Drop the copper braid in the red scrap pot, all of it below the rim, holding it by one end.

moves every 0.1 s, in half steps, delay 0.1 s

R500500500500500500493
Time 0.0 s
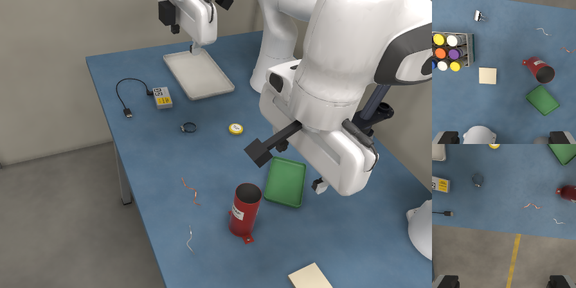C545 R492609435500600500551500414080e565538529 L542611349500600500449500586080e656538380

R501508496500506500500 L505500491
R502522491500514497486 L512500479
R503540484499522494500 L521500463
R504556477498530493494 L527500452
R506568471498534493500 L531500447
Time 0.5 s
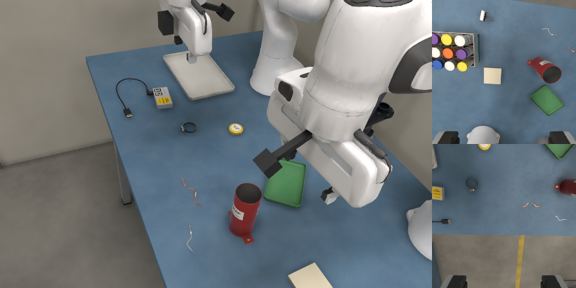C545 R493617431503600499536498407060e562538525 L546611342500600500449500586080e658538380

R504574470498534493493 L529500449
R504576470498534493500 L524500458
R503578471498534493493 L517500470
R503578471498532493500 L508500484
R505578473498532493493
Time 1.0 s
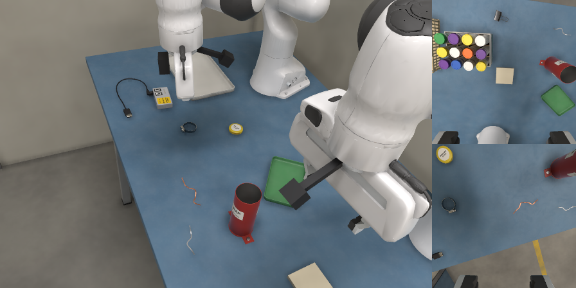C545 R494639423510599496503496400046e553541515 L552611332500600500449500586080e660538380

R505578473498534493500 L501500498
R505580475498534493494
R504580477498534493500
R504580477498534493497
R504580480498532493500
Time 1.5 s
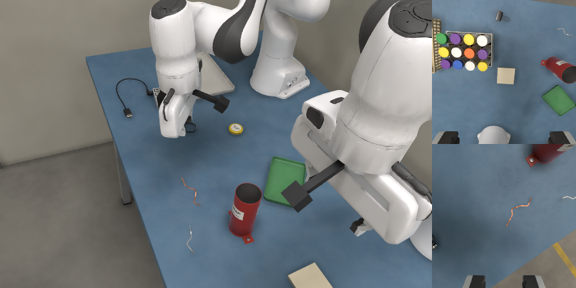C545 R495661416515599491470496405030e544547504 L552611332500600500449500586080e660538380

R503580484498532493500
R502580486497534495500
R502580486498534496500
R500572490499534494500
R499560494498534493500
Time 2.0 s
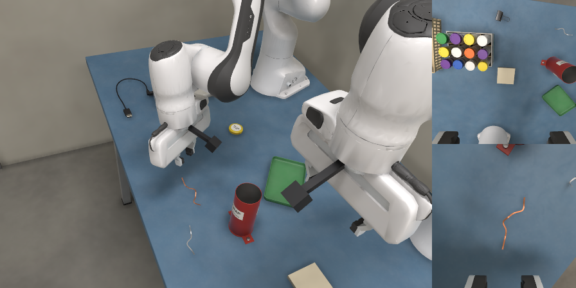C545 R496681413517598486443498418030e537554495 L552611332500600500449500586080e660538380

R500544497497530495500
R501530498498522496500
R500516500500512497500
R500506500
hold
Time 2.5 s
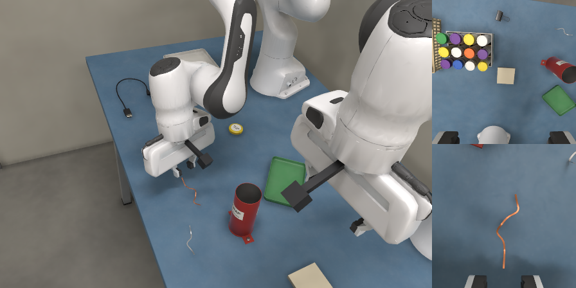C545 R496690412518597481427500432030e532559489 L552611332500600500449500586080e660538380

hold
R500504500
R497518503
R496532507
R495538506
R496536502
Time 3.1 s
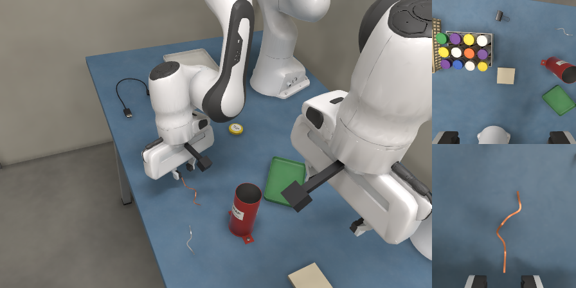C545 R495694413518597481427500431030e530562487 L552611332500600500449500586080e660538380

R499530502
R499522502
R500512500
hold
hold
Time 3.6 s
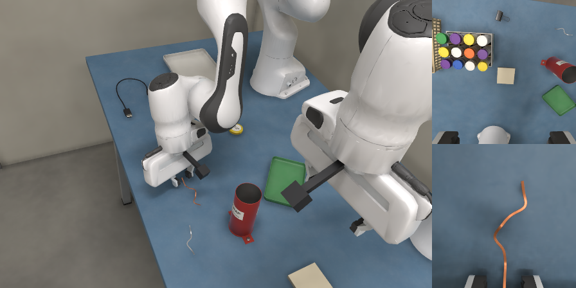C545 R495701413518597481427500431030e528565485 L552611332500600500449500586080e660538380

R500498500499500502470
hold
hold
hold
hold
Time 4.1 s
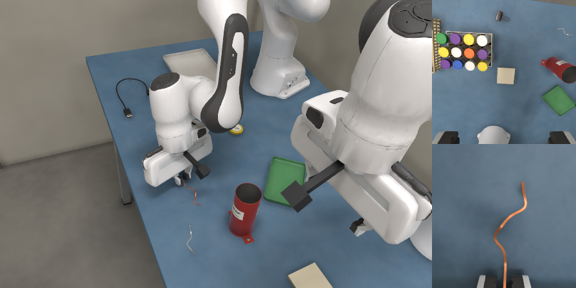C545 R495700413517597481427500431005e528565485 L552611332500600500449500586080e660538380

hold
hold
hold
hold
hold
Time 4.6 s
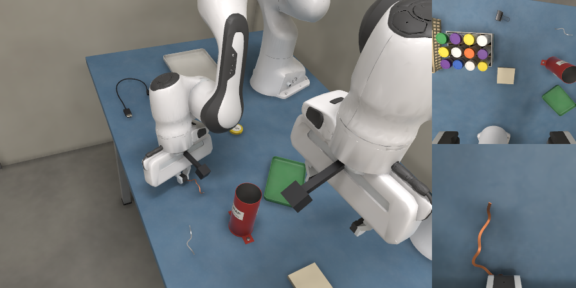C545 R495700413517597481427500431000e528565485 L552611332500600500449500586080e660538380

hold
R501484498500498500500
R504468498500496500500
R504454495500494500500
R507450495501492498500
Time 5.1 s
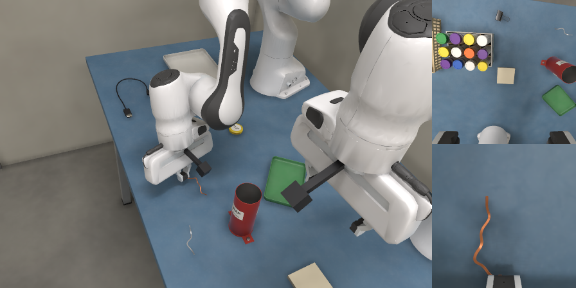C545 R495697413518597481428499430000e529563487 L552611332500600500449500586080e660538380

R508444494500492500500
R511444493500492500500
R509446492501492498500
R510444491501492498500
R514436486500492500500
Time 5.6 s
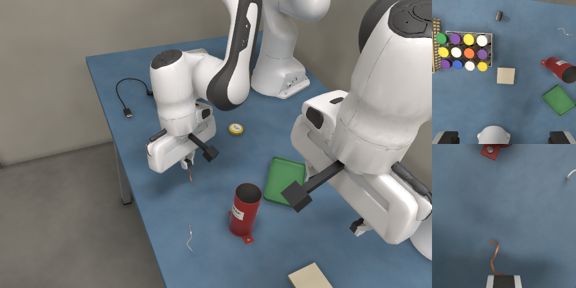C545 R498682411519597483434500425000e535555492 L552611332500600500449500586080e660538380

R519424480500492500500
R525416474500492500500
R532410467500490500500
R542412459500490500500
R545420452500492500500
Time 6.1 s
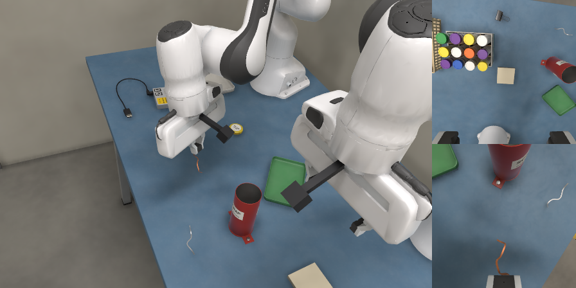C545 R504661405520597484440500420000e544548499 L552611332500600500449500586080e660538380

R552434444501492498500
R555446439501492498500
R560464440500492500500
R554478444498492499500
R545490452498492499500
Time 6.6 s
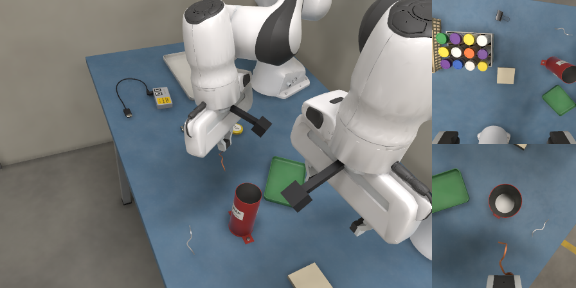C545 R520644389522597487447500415000e549548498 L552611332500600500449500586080e660538380

R538498461500492500500
R529502472500492500500
R518502481
R509500489497498500500
hold
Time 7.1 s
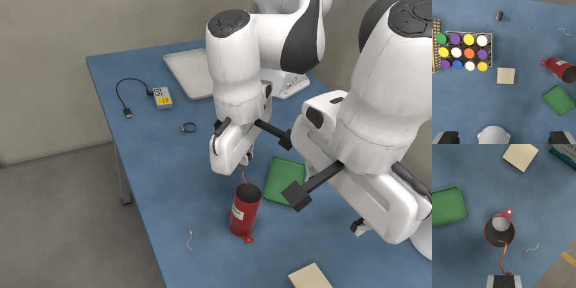C545 R528643381523597488452500412000e549550494 L552611332500600500449500586080e660538380

hold
hold
hold
hold
hold
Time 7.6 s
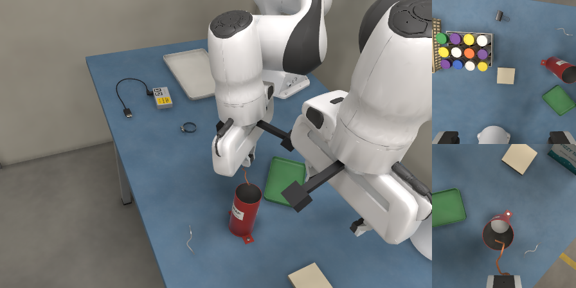C545 R529643381523597487452500412000e549550494 L552611332500600500449500586080e660538380

hold
hold
hold
hold
hold
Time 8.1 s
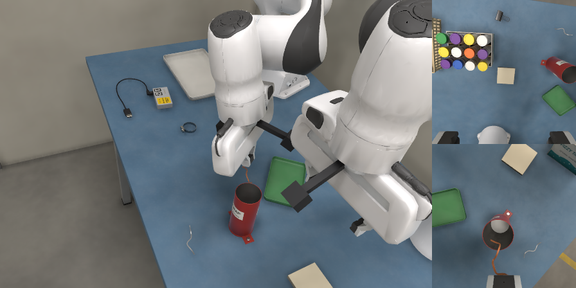C545 R529643381523597487452499412000e549550494 L552611332500600500449500586080e660538380

hold
hold
hold
hold
hold
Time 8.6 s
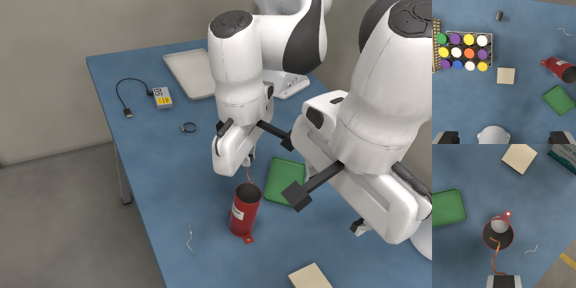C545 R529643381523597487452500412000e549550494 L552611332500600500449500586080e660538380

hold
hold
hold
hold
hold
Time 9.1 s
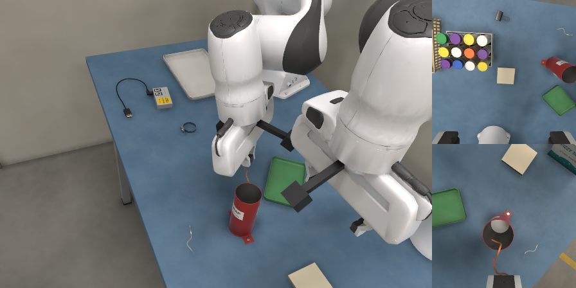C545 R529643381523597487452500412000e549550494 L552611332500600500449500586080e660538380

hold
hold
hold
hold
hold
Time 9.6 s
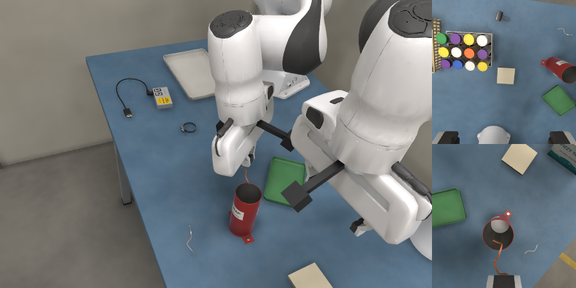C545 R529643381523597487452500412000e549550494 L552611332500600500449500586080e660538380

hold
hold
R502514501
R503528500
R506546499
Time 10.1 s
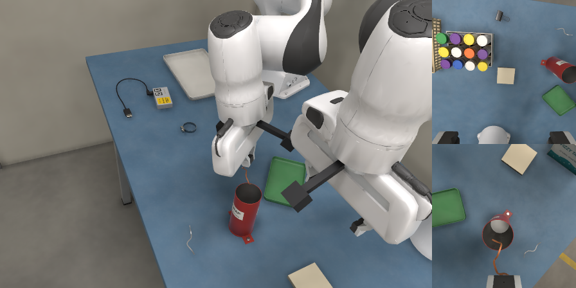C545 R529645381523597487452500412000e548550493 L552611332500600500449500586080e660538380

R503554500500500500500
R503560503
R503560503
R503556503
R503550503
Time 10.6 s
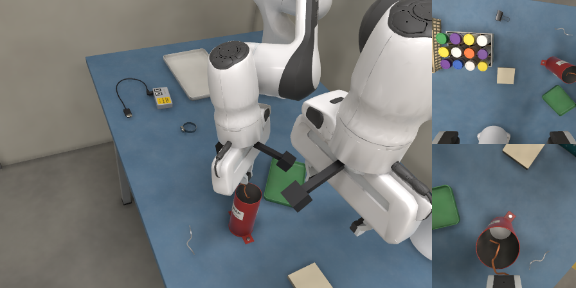C545 R530660381523597488452500412000e546555487 L552611332500600500449500586080e660538380

R502538501
R503526503
R500512503
hold
hold
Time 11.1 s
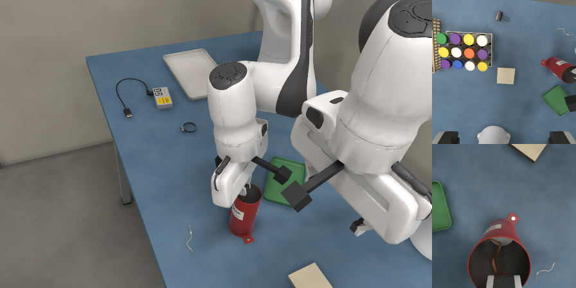C545 R530668382523597487452500412000e545557485 L552611332500600500449500586080e660538380

hold
hold
R500500500500500500528
hold
hold
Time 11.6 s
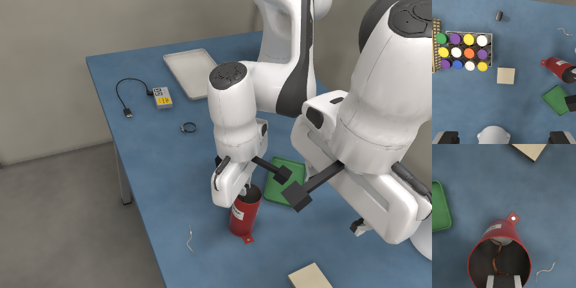C545 R530668382523597487452500412000e545557485 L552611332500600500449500586080e660538380

hold
hold
hold
R500500500500500500520
R500486500
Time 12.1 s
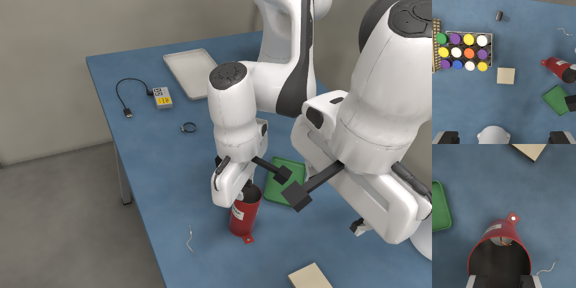C545 R530668382523597487452500412035e545557485 L552611332500600500449500586080e660538380

R500464500500500500525
R496436502
R493414505500500500518
R490404509
R488410511
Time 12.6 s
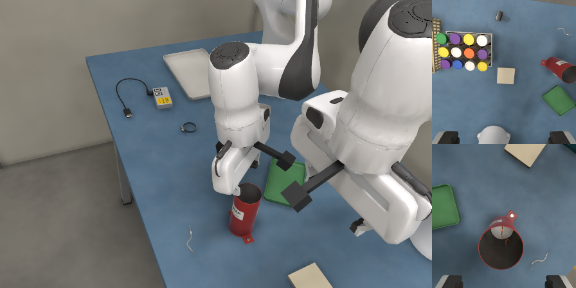C545 R529652382522597487452499412080e548550493 L552611332500600500449500586080e660538380

R488430511
R492452509
R495474506
hold
hold
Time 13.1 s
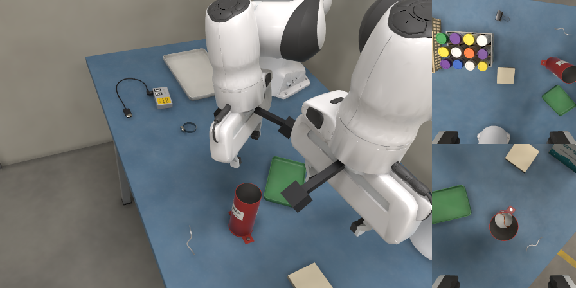C545 R527638385523597487452499412080e551547498 L552611332500600500449500586080e660538380

hold
hold
R500500500
hold
hold
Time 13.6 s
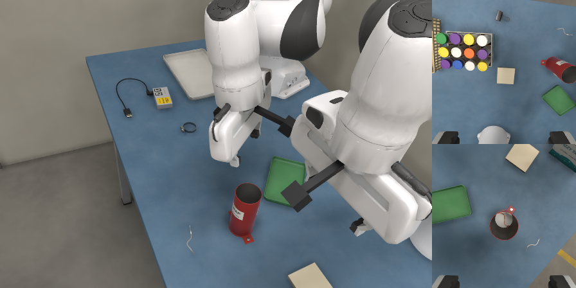C545 R527638385523597487452500412080e550547498 L552611332500600500449500586080e660538380

hold
hold
hold
hold
hold
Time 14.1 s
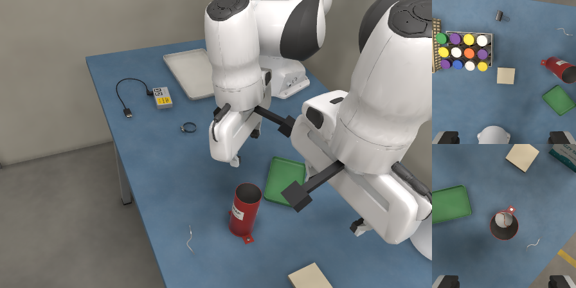C545 R527638385523597487452500412080e550547498 L552611332500600500449500586080e660538380

done
